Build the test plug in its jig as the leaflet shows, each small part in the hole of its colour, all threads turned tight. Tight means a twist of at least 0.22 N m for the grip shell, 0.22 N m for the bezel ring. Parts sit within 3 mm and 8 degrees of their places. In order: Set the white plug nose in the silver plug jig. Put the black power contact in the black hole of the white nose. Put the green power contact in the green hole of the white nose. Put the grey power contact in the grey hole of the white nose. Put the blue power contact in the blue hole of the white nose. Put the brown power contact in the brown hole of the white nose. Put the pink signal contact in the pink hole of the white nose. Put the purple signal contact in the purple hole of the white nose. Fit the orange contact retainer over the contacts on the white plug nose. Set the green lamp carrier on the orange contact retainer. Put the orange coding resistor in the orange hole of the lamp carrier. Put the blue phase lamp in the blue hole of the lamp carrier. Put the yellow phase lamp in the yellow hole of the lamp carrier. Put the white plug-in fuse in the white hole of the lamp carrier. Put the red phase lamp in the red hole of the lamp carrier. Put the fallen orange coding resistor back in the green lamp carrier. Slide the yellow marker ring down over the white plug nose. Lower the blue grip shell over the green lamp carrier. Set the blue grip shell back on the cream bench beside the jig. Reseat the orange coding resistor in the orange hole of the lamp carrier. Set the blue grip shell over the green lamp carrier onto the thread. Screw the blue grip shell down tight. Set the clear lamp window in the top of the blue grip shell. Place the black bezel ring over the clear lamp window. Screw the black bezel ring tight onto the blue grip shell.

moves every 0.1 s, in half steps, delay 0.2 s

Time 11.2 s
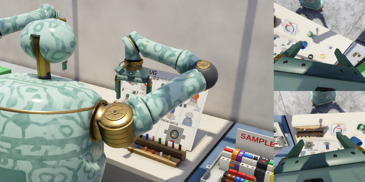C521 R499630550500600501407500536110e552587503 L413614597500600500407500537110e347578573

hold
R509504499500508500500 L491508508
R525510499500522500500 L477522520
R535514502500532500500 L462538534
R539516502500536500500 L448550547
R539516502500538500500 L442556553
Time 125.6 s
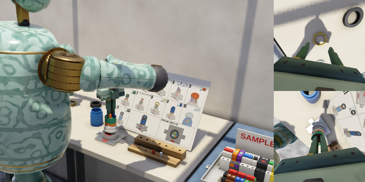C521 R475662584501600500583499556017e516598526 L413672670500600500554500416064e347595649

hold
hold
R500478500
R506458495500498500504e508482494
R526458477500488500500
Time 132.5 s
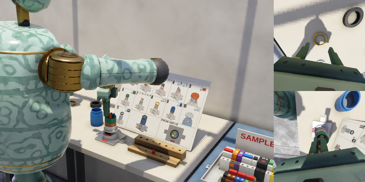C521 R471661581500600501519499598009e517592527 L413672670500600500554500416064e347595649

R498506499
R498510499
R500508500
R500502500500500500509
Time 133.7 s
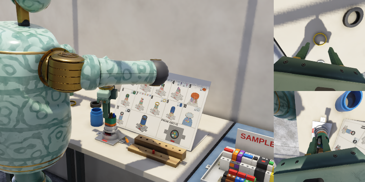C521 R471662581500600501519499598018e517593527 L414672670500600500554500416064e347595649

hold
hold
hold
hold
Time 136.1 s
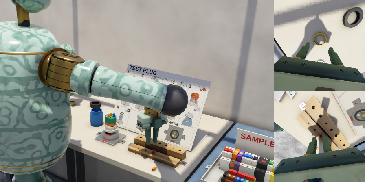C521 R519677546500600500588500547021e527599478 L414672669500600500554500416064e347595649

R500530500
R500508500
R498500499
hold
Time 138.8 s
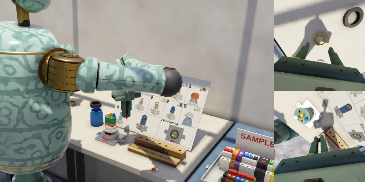C521 R488654573501600501589499546009e524593511 L414672670500600500554500416064e347595649

R432486557e463506574
R452504542
R472524523
R489536507
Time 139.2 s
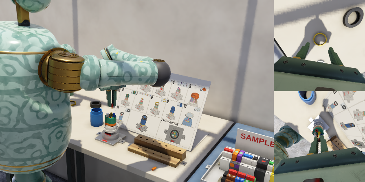C521 R474652585501600500589499546009e517594527 L413672670500600500554500416064e347595648

R498538501
R500524500
R501508498
hold
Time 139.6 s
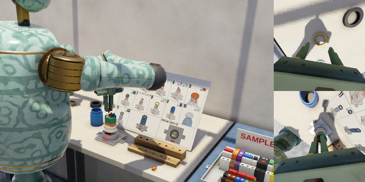C521 R472659586500600501589499546009e515598528 L414672670500600500554500416064e347595648

hold
hold
R498502499
R499506498
R499508498
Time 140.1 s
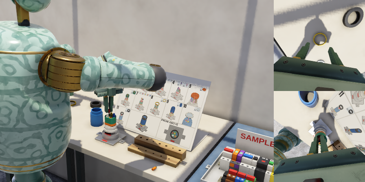C521 R472659586500600501589499546009e515598528 L414672670500600500554500416064e347595649

R498508499
R500504500502500499500
hold
R500498500500500500500
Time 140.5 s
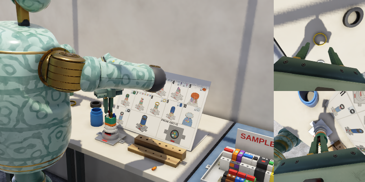C521 R472661586500600501589499546009e515599527 L414672670500600500554500416064e347595649

hold
hold
R501506498
R501512498
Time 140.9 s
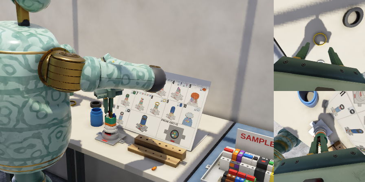C521 R472661586501600501589499546009e515599528 L414672670500600500554500416064e347595649

hold
R498504499500500500508
hold
hold
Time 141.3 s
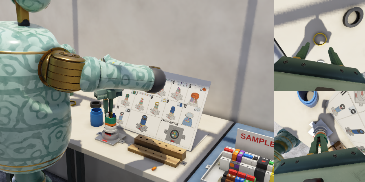C521 R472662586501600501589499546010e515600527 L413672669500600500554500416064e347595649

hold
hold
hold
R501460498
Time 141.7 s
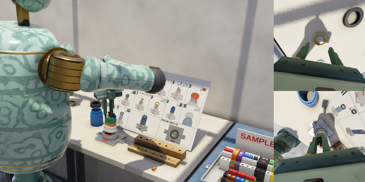C521 R472663586501600501589499546017e515600527 L413672670500600500554500416064e347595649

R504426495
R520438475
R539468449
R552498432e539500422
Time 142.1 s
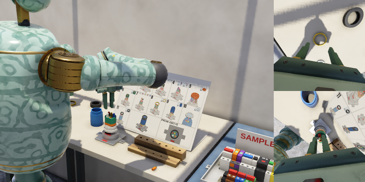C521 R474652584501600502589499546017e518593525 L413672670500600500554500416064e347595649

R561522423e534512410
R560532420e529512404
R560532420e522508402
R559532422498500501500
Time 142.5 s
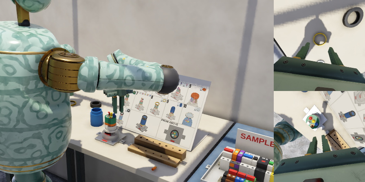C521 R487655568500600502589499546017e526595506 L414672670500600500554500416064e347595649

R561532423
R561532423
R561532423
R559532422
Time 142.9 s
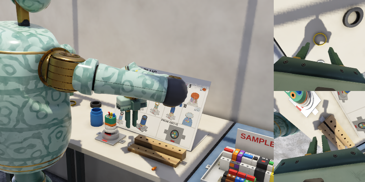C521 R501662550500600501589500546017e528595484 L414672670500600500554500416064e347595649

R559534422
R561532423
R558530428
R545524443
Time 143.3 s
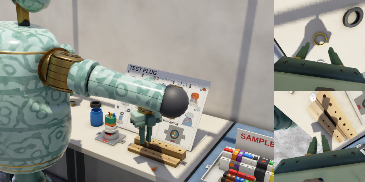C521 R515670533500600501589500546017e525594464 L414672670500600500554500416064e347595649

R531516461
R515506479
hold
R500500500
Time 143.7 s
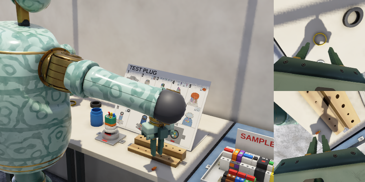C521 R522673524500600500589500546017e522593456 L414672670500600500554500416064e347595649

hold
hold
hold
B501504497
B503514489
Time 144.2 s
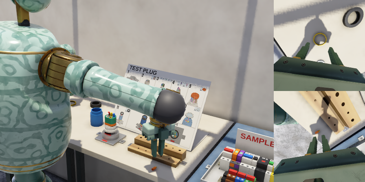C521 R522673524500600500589500546017e522593456 L414672670500600500554500416064e347595649

B507528478
B510540469
B512547463
B513551460
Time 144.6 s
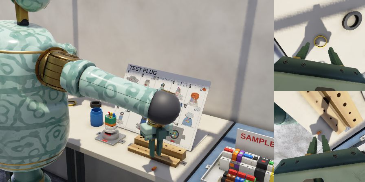C521 R518674525500600501591500542017e512593458 L416672676500600500550500413064e350595661

B513547463
B511539469
B507528478
B503514489
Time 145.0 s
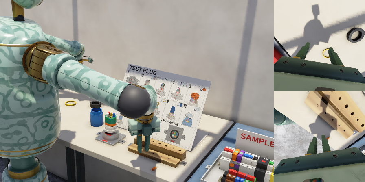C521 R507673532500600500595500531017e494593465 L423673693500600499539500408064e356595685

hold
hold
hold
hold
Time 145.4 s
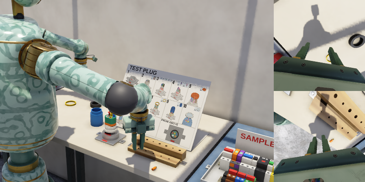C521 R505673533500600500596500528017e491593467 L426672697500600500537500407064e357595689

hold
hold
L501498498
hold
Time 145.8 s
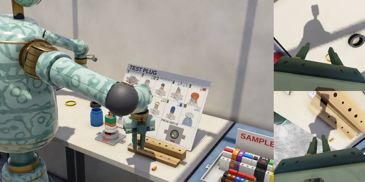C521 R505673533500600500596500528017e491593467 L426672697500600500537500407064e357595689

hold
hold
Re497508497
Re493518496
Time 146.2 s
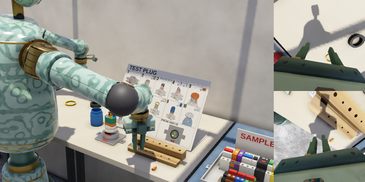C521 R505673533500600500596500528017e491593467 L426672697500600500537500407064e357595689

Re488528492
Re487532494
Re487530494
Re487530496
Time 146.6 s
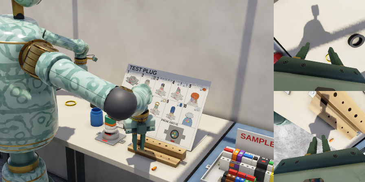C521 R505673533500600500596500528017e489598465 L426672697500600500537500407064e357595689

Re487530496
Re486532498
Re484536499
Re484536499
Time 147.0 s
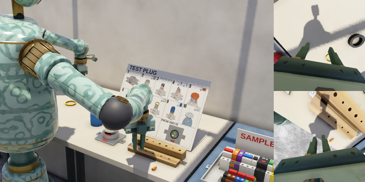C521 R505673533500600500596500528017e486605464 L426672697500600500537500407064e357595689

R500500500e485532502
Re491518501
hold
hold
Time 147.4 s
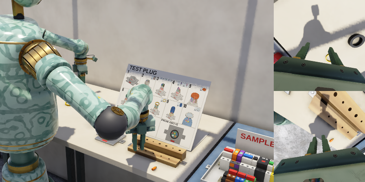C521 R505673533500600500596500528017e483611464 L426672697500600500537500407064e357595689

hold
R515498507508512494507
R529498513514522490500
R536498513516526488500
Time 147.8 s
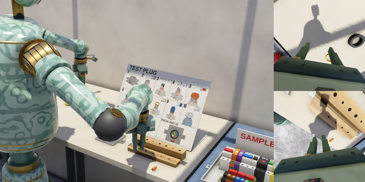C521 R506673534502600502597497525017e483612464 L426672697500600500537500407064e357595689

R537498516519528487500
R537498516521528487500
R537496516520528489500
R541496517522528490500
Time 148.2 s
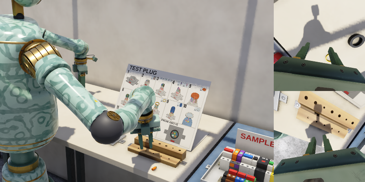C521 R514673537513598515599487503024e480613462 L426672697500600500537500407064e357595689

R543496517522528490500
R545496518523526492500
R549496519523526492500
R556496521523526492500
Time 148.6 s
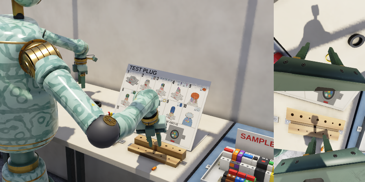C521 R524672541523593527596482480024e478617462 L426672697500600500537500407064e357595689

R563496526525524495500e494538525
R577496530525522495500
R581494529523520494500
R553494512518518497500
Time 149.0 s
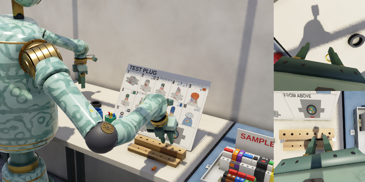C521 R538672547532586538590485459024e477624468 L426672697500600500537500407064e357595689

R514494490515514498500
R472494460516514496500
R442496436518514497500e425492423
R428496428517514499500e413484417
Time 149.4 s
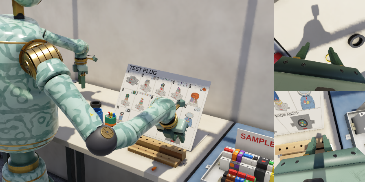C521 R543671545539580545584489446024e473627466 L426672697500600500537500407064e357595689

R428496428517512499500e406482425
R433498433517510499500
R439504439513510500500
R457520455508508500500
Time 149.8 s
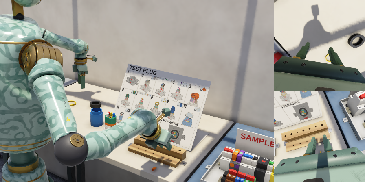C521 R527670529544573552578497438024e452623449 L426672697500600500537500407064e357595689

R476536476
R490542491502502501500
R499540498
R500534500
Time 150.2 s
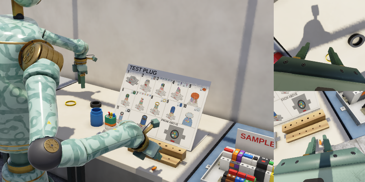C521 R521677522546571553575500434024e441625447 L426672697500600500537500407064e357595689

R498528499
R498516499
hold
hold
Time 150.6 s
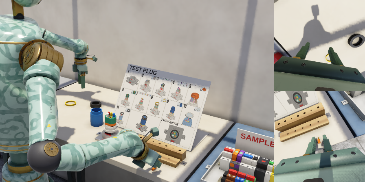C521 R521683522546571553575500434024e441628449 L426672697500600500537500407064e357595689

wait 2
R495510503500498500500
R493522504
R495526503
R498520501
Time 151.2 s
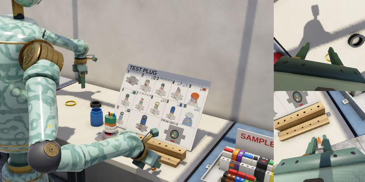C521 R520684523546571553576500435024e440629449 L426672697500600500537500407064e357595689

R498510499
hold
hold
R498502499
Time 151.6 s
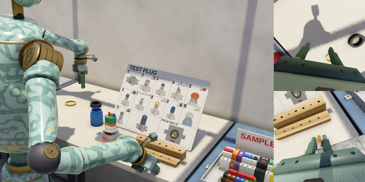C521 R520687523546571553576499435024e440630450 L426672697500600500537500407064e357595689

R498498499499500502484
hold
hold
R500498500500500500497
hold
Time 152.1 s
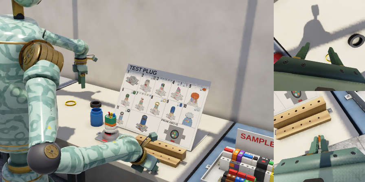C521 R520687523546571553576500435008e440629450 L426672697500600500537500407064e357595689

hold
R498478499
R498454499
R498434499
R500422500
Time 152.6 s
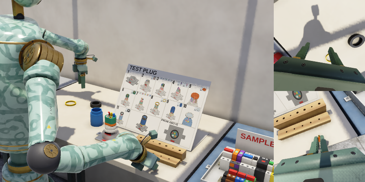C521 R520682523546571553576500435008e440628448 L426672697500600500537500407064e357595689

R499430504502502507500
R498444508502504513500
R498464512504508522500
R498486514503510530500
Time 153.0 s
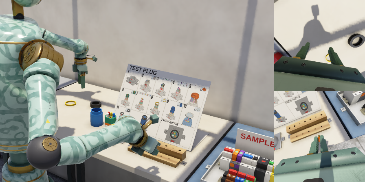C521 R519667524543573553575504434008e443621445 L426672697500600500537500407064e357595689

R497496518502512534500
R497498518502512534500
R497498518502514534500
R495496517500514534500
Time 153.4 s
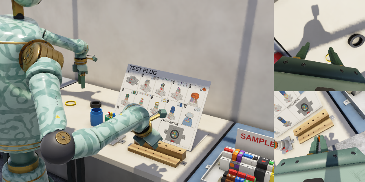C521 R519665527529581551565523427008e453618446 L426672697500600500537500407064e357595689

R495496515500514534500
R497498516500514534500
R497498518498514533500
R495496517496514532500
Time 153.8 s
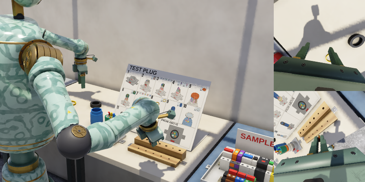C521 R518665531513586549548538421008e463616450 L426672697500600500537500407064e357595689

R495496515496514532500
R497496516496516532500
R497496518494516532500
R497496518493514531500
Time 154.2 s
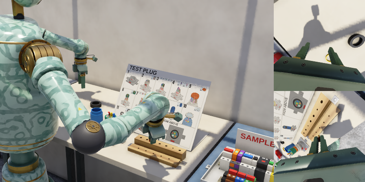C521 R517664535496589546528545415008e471616456 L426672697500600500537500407064e357595689

R497496516493514531500
R495496515493516531500
R495496515490516533500
R497496518491514531500
